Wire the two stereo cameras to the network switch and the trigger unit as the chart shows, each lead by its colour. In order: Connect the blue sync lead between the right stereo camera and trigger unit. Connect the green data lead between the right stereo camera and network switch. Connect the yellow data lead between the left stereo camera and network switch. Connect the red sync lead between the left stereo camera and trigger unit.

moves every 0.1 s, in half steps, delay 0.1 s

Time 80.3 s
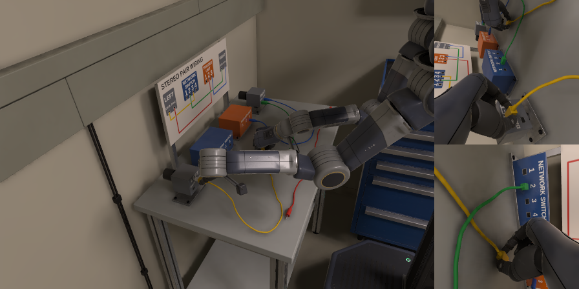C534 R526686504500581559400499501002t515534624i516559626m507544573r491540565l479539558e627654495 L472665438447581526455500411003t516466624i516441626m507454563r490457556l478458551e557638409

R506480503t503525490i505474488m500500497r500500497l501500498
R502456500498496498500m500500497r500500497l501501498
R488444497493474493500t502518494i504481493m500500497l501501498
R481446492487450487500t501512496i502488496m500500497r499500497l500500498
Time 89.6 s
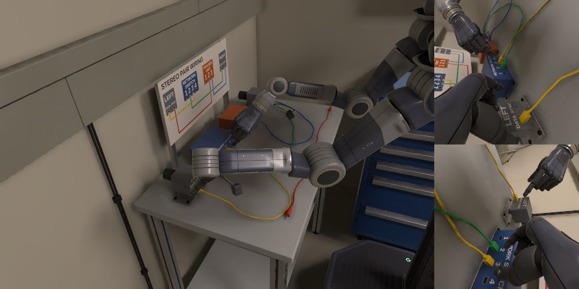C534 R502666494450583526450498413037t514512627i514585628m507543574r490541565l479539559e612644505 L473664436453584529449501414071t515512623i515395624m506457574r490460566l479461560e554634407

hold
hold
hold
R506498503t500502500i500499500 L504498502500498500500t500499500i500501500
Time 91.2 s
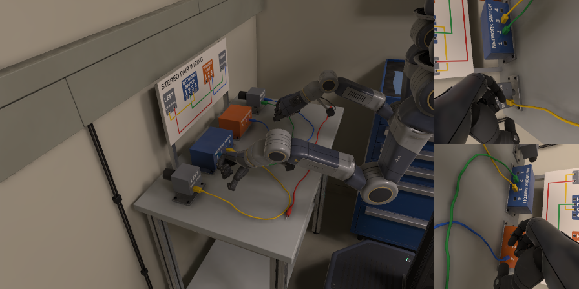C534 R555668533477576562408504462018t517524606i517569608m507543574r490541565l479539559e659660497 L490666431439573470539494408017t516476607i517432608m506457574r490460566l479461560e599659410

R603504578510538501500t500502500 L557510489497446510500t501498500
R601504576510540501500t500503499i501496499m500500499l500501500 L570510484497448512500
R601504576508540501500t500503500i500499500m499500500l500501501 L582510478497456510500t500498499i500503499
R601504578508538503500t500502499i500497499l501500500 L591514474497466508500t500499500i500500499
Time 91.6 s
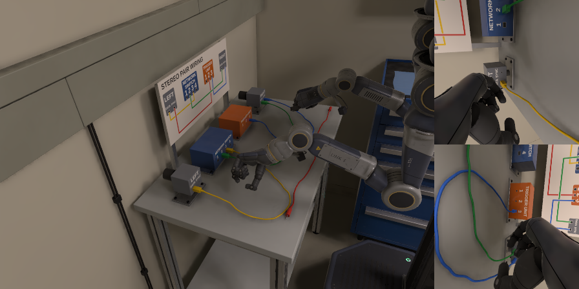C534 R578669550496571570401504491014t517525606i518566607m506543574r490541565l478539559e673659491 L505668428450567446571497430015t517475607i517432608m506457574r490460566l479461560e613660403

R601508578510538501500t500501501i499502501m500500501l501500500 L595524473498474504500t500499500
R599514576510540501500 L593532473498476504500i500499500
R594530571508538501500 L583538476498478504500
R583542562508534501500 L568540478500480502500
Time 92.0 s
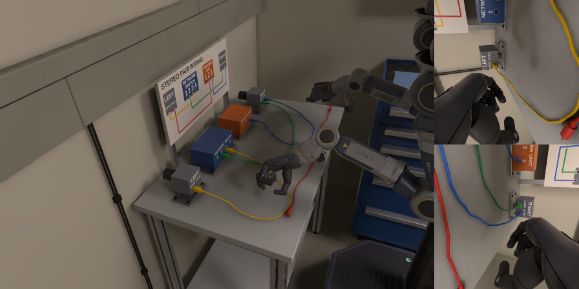C534 R601671568517567572402502521014t517527607i517567608m506543574r490541566l479539559e680656484 L525673422458565436583500445014t517474606i517433607m506457574r490460566l479461560e626657390

R562538548508526501500 L550532483500484500500
R541528530504518500500 L535522489498490500500
R521514514502510500500 L518512496
hold
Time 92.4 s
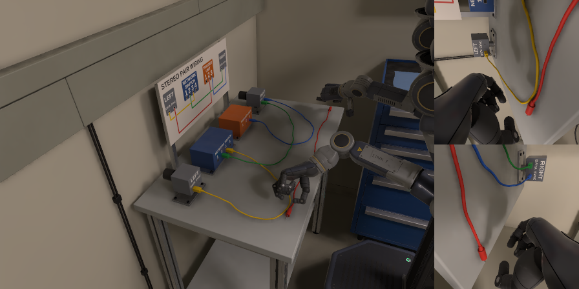C534 R614679577530564571408500538014t517527607i517568608m506543574r490541566l479539559e680655481 L535679419464564432588500453014t517474606i517433607m506457574r490460566l479461560e630655385

hold
hold
hold
R502500500
L500500496
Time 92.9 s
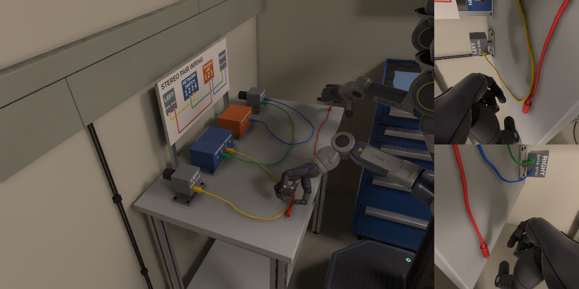C534 R614679577530564571408500538014t517527607i517568608m506543574r490541566l479539559e680655481 L535680419464564432588500453014t517474606i517433607m506457574r490460566l479461560e630655385

hold
hold
hold
R500506498 L494506481500498500500t500499500i500501500
R500514498500504502500 L485512462502496500500t500495499i500504499m500500498r500500499l500500499
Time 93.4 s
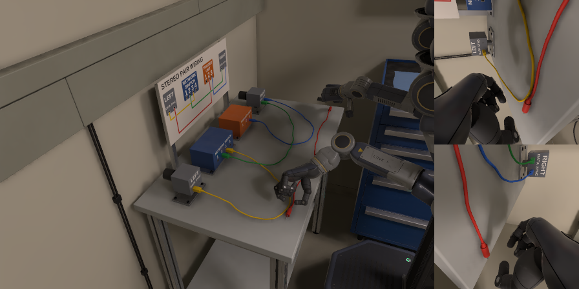C534 R614679577530564571408500538014t517527607i517568608m506543574r490541566l479539559e680655481 L535680418464564432588500453014t517474606i517433607m506457574r490460566l479461560e630655385

R502520498500506502500 L484522456502496500500t500498500i500502500m500499500r500499500l500499500
R502524498500506500500 L486530460500496500500t501495498i501505498m500500498r500499498l500499498
R502526498500504500500 L492534477t500501500i500501500m500500501r500500501l501500500
R502522498502504500500 L500534496i500499501m500500501
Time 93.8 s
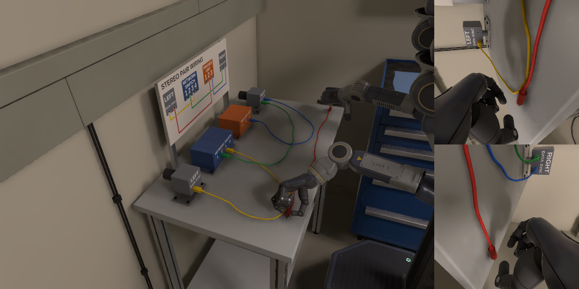C534 R614685577532565569409500542014t517527607i517568608m506543574r490541566l479539559e680655481 L531686410467564431590500456007t518469605i518437606m506457573r490459565l479460558e633654385

R502518498 L507522513l500500501
R502516500500500500500 L514506523t500501501l500500501
R502514500 L515498528
R502512500 L515500528
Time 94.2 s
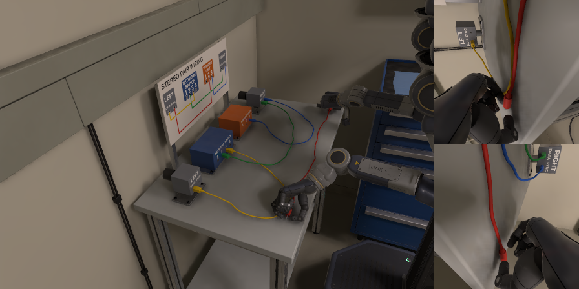C534 R614689577533564569410500543014t517527607i517568608m506543574r490541566l479539559e680655481 L533689413466564431590500456011t517471606i518435608m506456574r490460566l479461560e632654385

R500506498 L514502525
L510504521
Rt501499500 L507502513
Ri500500499
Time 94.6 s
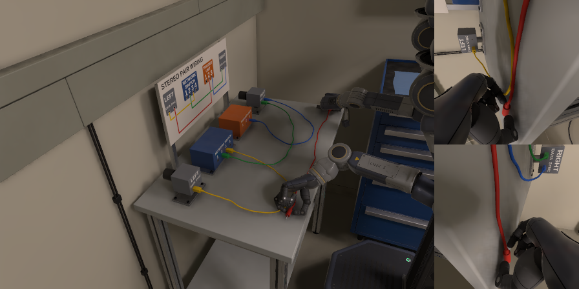C534 R614690577533564569410500543014t516527607i517568608m506543574r490541566l479539559e680655481 L535690418466564431590500456011t517471606i518435608m506456574r490460566l479461560e630655385

hold
hold
Rt501504500i500496500 Lt501496500i500504500
Rt501505500 Lt501495500i501505500
Ri500496500 Li501505500
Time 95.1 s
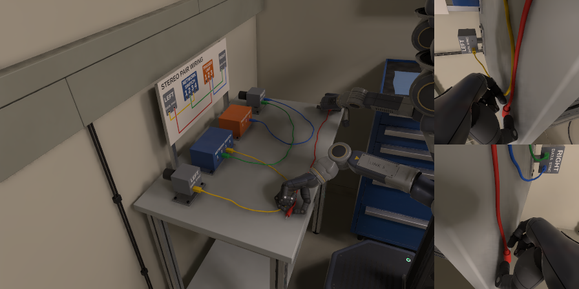C534 R614690577533564569410500543009t517530606i518565608m506543574r490541566l479539559e680655481 L536690419466564431590500456006t517468606i518437608m506456574r490460566l479461560e630655385

Ri501495500 Li501506500
Li501506500
Rt501501500i501495500 Lt500499500i501506499
Rt500502500i500495500 Lt500498500i501506499
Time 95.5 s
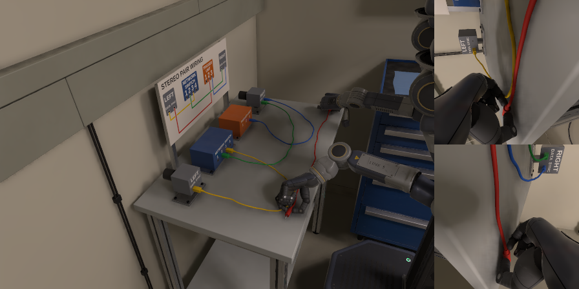C534 R614689577533564569410499543006t517531606i518561608m506543574r490541566l479539559e680655481 L535689419466564431590501456003t518467607i518441609m506456574r490460566l479461560e630655386

Rt500503500 Lt500499499i500504498r500500499
Rt500503500i500495500 Lt500495497i501507496m500500498r500500497l500500498
Rt501499500i500499500 Lt501491495i502511494m500500497
Rt501502498i501497498m500500499r500500499 Lm500500497r500500497l501500497
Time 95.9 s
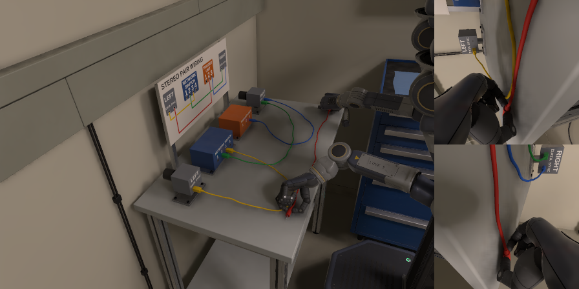C534 R614689577533564569410499543003t517533607i518558608m506543574r490541566l479539559e680655481 L535689419466564431590501456001t518466606i518442608m506456572r490460564l479461558e630655386

Rt501506496i501494496m500500497r500500497l500500497 Lm500500497r500500497l501499497
R504498500t501509496i501492496 L502500496m500500497r500500497
R502478500m500500497r500500497 L502480496m500500497r500500497l500500498
R494454497500496500500t501507497m500500497r500500497l501501498 L496456500t501491496i502511494m500500497r500500497l500500498
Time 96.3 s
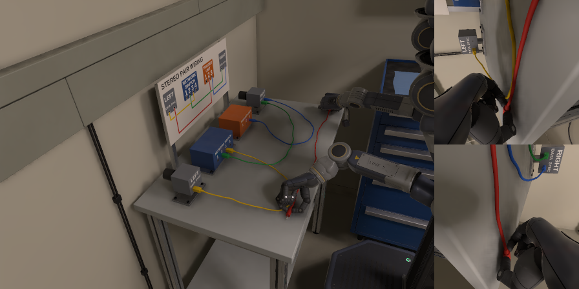C534 R614686577533564569410500543002t517534606i518558608m506543571r490540562l479539556e680655481 L535686418466564431590500456001t518466606i518442609m506456568r490460560l479460555e630655385

R463442483500480496500t501504498i501495498m500500497l501501498 L471436513498506500500t501492497i502510495m500500497l500500498
R431444467503464492500i501496498m500500497r500500497l501501498 L439428526496514498500t500495498i501507497m500500497r500499497l500499498
R405456459503452488500t500503498m500500497l500500498 L414436538494522497500t500496498i501506497m500500497l500499498
R392468454503444486500t500504498i501495498m500500497r500501497l500500498 L403448545492532497500t500495497i501507496m500499498
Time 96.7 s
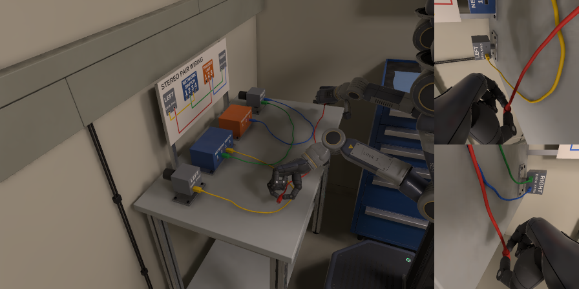C534 R600676571518562576402505520002t518534606i519558608m507543567r490541559l479540554e678656486 L523674424460563433585498448001t518466606i518443609m506456565r490459557l479459552e621659395

R386474451503442488500t500505498i501494497m500500497l500500498 L408464544488548495500t500494497m500499498r499499499l500499499
R388478451503442488500t500506497i501493496m500500497l500501498 L416478536485562493500t501493497i502508495l500499499
R390482452503442488500t500507497i501492496m500501498r499501498 L429488528485568493500t501492496i502509494r499499499
R388486451503440488500t501508496i502492495 L437496524486568495500t501491496i502510494r500498499
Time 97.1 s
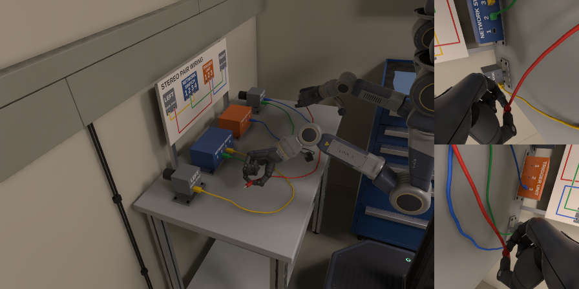C534 R573671561489559580404515476002t517534606i518557608m507544564r490542557l479541552e667660493 L503668433438559448555486418002t518466606i519443609m506455563r490458556l478458551e610660405

R386492453501440488500t501509496i502491495m500501499r500501499l500501499 L440500522484568495500
R386496455501442488500t501510495i502490495r500501499 L440500520484570495500
R387498457503442488500 L442500521485570493500
R393500458503444488500 L442498521485568493500
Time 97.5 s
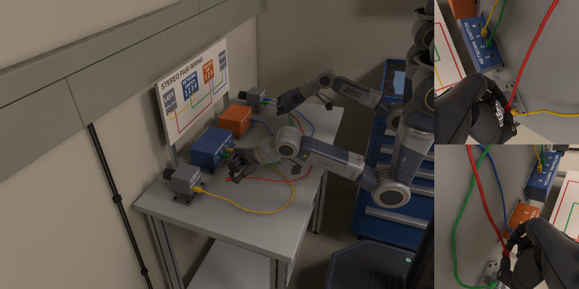C534 R546670550461560570426524437002t517534606i519557608m507545563r490543556l478542551e647659501 L489668440422559478506473404002t518466606i518443609m506455563r490457556l478458551e596658411

R403498463501450490500 L442498521484566495500
R415498468501456490500 L446498519486562495500e398458517
R434498476503464492500 L458496514488550495500
R454498482500474496500 L473496510492534497500
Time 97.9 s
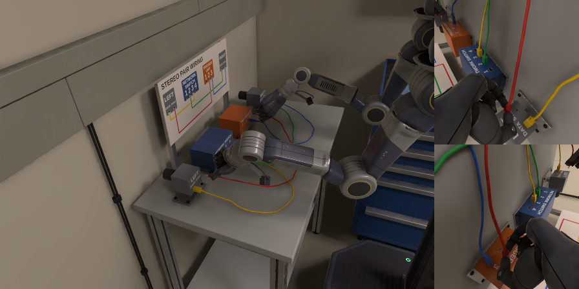C534 R524670541443563553456531416002t517534606i519557608m507545563r490543556l478542551e630654509 L475668445422562510460463416002t518466606i518443609m506455563r490457556l478458551e575650414

R479498490500486498500 L488498503496518500500t500492496i502509495
R496498498t501508496i501491495 L500496502i502508495
Rt500505498i500494497 Lt500496498i501505497
Rt500504498i500495497
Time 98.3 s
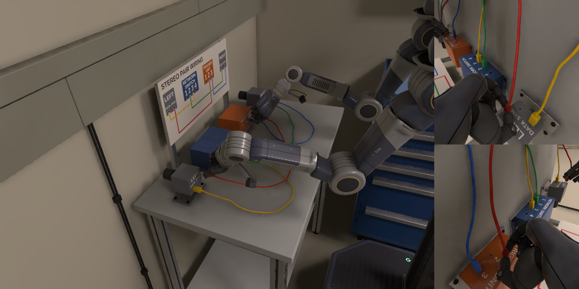C534 R522670540441563551459531414002t517534607i518557608m507545563r490543556l478542551e627652510 L475667446423562514456463418002t518466606i519443609m506455563r490457556l478458551e571648414

Ri501495497l500500501
Rr500500501 Lm500500501r500500501
R502508500t501507497i502493496m500500501 L502510500t500493497i501508495l500500501
R502526500498500500500t501509495i502491494 L502526500t500491496i502510494
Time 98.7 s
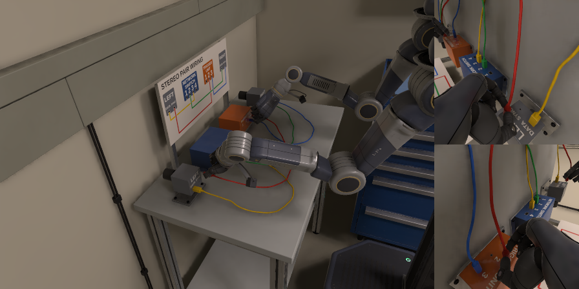C534 R522672540441563551459531414002t517534607i519557608m507545563r490543557l478542551e627652510 L474670446423562513456463418002t518466606i518443609m506455564r490457557l478458551e572649414

R500542500t501510495i502490494 L502540502
R500550502m500500499r500501499 L500548504t501490496i502511494m500500499r500500499l501500499
R498540502 L497540506500502500500
R491522505 L493522505
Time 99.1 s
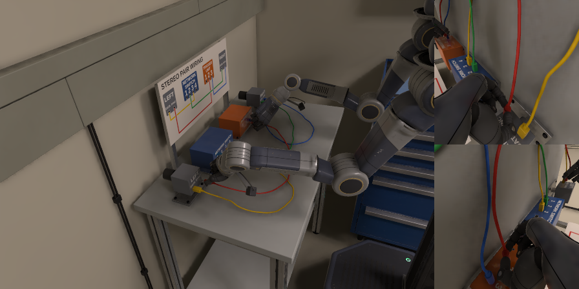C534 R521681541442564550459531414002t517534606i519557608m507545563r490543556l478542551e628653509 L474678447423562514455463419002t518466606i518443609m506455563r490457556l478458551e573650413

R491508505500502500500 L491506505
hold
hold
hold
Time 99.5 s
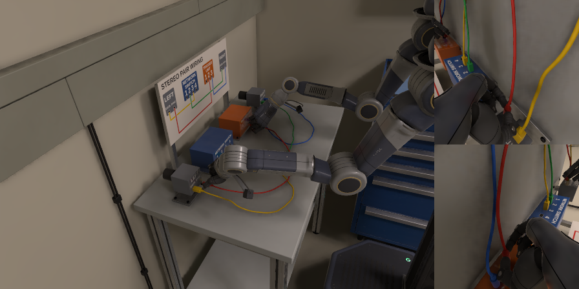C534 R520682542442564551458531414002t517534606i519557608m507545563r490543556l478542551e627652510 L472679448423562514455463419002t518466607i518443609m507455563r490457556l478458551e572649414

hold
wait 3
R500496500500498500500 L502496500
R498496502 L500496502
R496498504 L496498504
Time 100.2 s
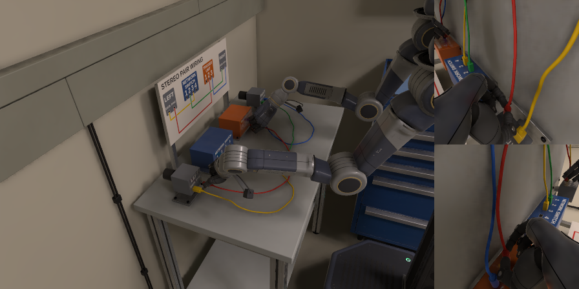C534 R520682542442564550459531414002t517534606i519557608m507545563r490543556l478542551e627652510 L472679448423562514455463419002t518466607i518443609m507455563r490457556l478458551e572649414

R494498503 L496498504
R494498503 L496498504
R496498504 L494498503t500489495i502511493
Lt500490495
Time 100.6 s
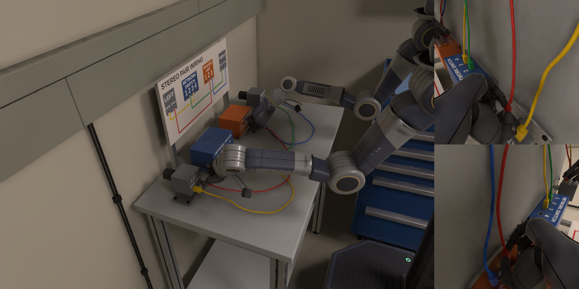C534 R518682542442564550459531414002t518534606i519557608m507545563r490543556l478542551e625651511 L471679448423562514455463419002t519466607i518443609m507455563r490457556l478458551e571648414

Rt502512494i502488493l501500499 Lt500488494i503512492
Rt502514493i502486492 Lt500486493i503514491
Rt502516491i503485490 Lt501484491i504516489
Rt502518490i504483489 Lt501482490i504517488
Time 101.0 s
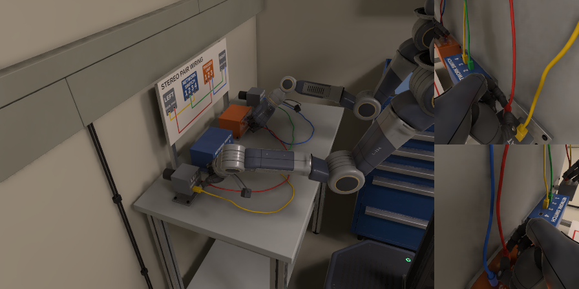C534 R518682542442564550459531414002t518534607i518557608m507545563r490543556l478542551e625651511 L471679448423562514455463419002t518466606i519443609m507455563r490457556l478458551e570648414

Rt502520488i504482487 Lt501481488i504519486
Rt502521488i504481487 Lt502480488i505520486
R498498504 L498498504
R495498506 L495498506
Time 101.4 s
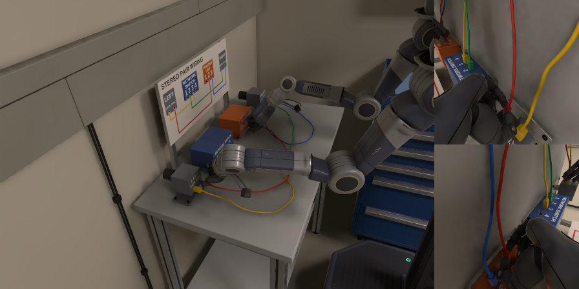C534 R518682542442564550459531414002t518534607i519557608m507545563r490543556l478542551e625651511 L471679448423562514455463419002t519466606i518443609m507455563r490457556l478458551e570648414

R493500505 L491498505
R491500507e488494497 L489498505
L491498505
R496498504 L494498503500500502500
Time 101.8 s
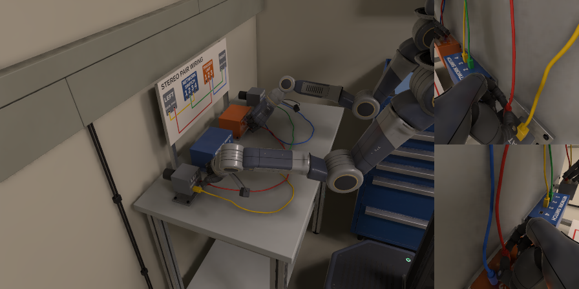C534 R517682543442564550459531414002t518534607i519557608m507545563r490543556l478542551e624650511 L470679449423562514455463419002t519466607i518443609m507455563r490457556l478458551e569647414

hold
hold
R500498502t501515492i502486491 L500498500t500485492i503515491
R504498500t500505498i500495498 L504498498t500495498i501505498
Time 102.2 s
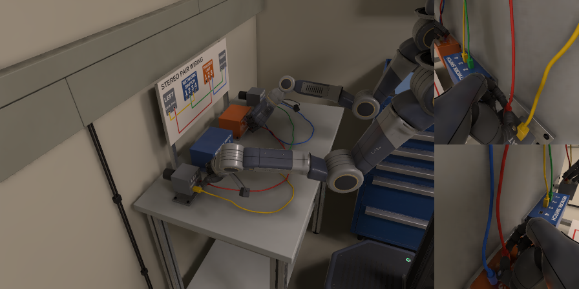C534 R517682543442564550459531414002t518534607i519557608m507545563r490543556l478542551e624650510 L470679449422562514455462419002t519466607i518443609m507455563r490457556l478458551e570647414

Rt500499500i499501500 Lt500501500i500499500
R506500499t500497500i499502500 L506500499t500503501i499498500
R514500497502502504500t500496501i500504500 L515498493502498502500t500504500i499496500
R523502494503502506500t500496500i500504500 L521500488504496504500t500505499i499495499m500500501
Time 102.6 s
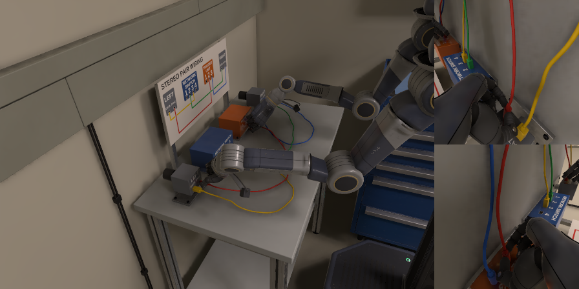C534 R518682543441563551458531414006t518531607i519559608m507545563r490543556l478542551e626652510 L471679448422561514456463418005t519469607i518441609m507455563r490457556l478458551e571648414

R519500494t500498500 L517500490502496504500t499502499i499495499m500501505r500501502l500501501
Rt500500499i499503499m500499504r500499502l500499501 Lt499500500i500497499m500501506r500502506l501502505
Rm500499506r500498506l501498505 Lt499498500m500500506r500502505l500502504
Rm500500507r500498504l500498504 Lm500500506r500503504l501502504
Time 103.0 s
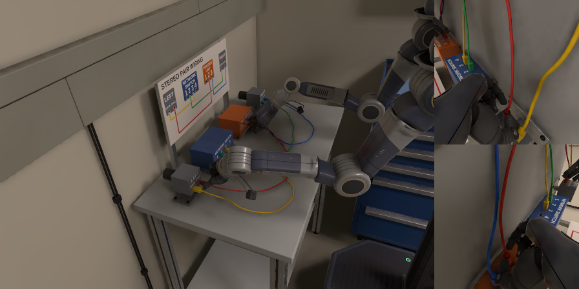C534 R520682542440561552458531415009t518530606i518564607m507544567r490542559l479540554e628653509 L473679447421560513458463417009t518470606i518436608m506456569r490459561l479460555e574650413

Rm500500506r500497504l500500504 Lm500500505r500502503l500502503
Rm500500505r500498504l500499504 Lr500501503
R504496498m500500504l501499504 Lm500500502l500500502
Lr500500502
